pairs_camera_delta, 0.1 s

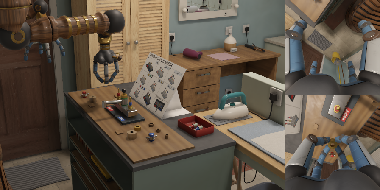R -206 -88 2302, 1 94 35, -99 5 -10, 27, tips 0 -23 179, 24 0 179, 0 23 179, -23 0 178. L -574 -231 2361, 1 94 34, 43 31 -85, 195, tips 0 110 179, 110 0 179, 0 -110 179, -110 0 179. Base. Camera 884, -1 -94 -35

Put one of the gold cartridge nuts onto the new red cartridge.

R: position x=+19 y=-33 z=-35 rotation rx=-0.6 ry=-16.4 rz=-5.5 grip=-15 thumb thumb_x=+0 thumb_y=+13 thumb_z=-7 index index_x=-19 index_y=-1 index_z=-10 middle middle_x=+2 middle_y=-20 middle_z=-11 ring ring_x=+18 ring_y=+1 ring_z=-10 | L: position x=+0 y=+0 z=+0 | base forward=+0 left=+0 turn_left=+0.0
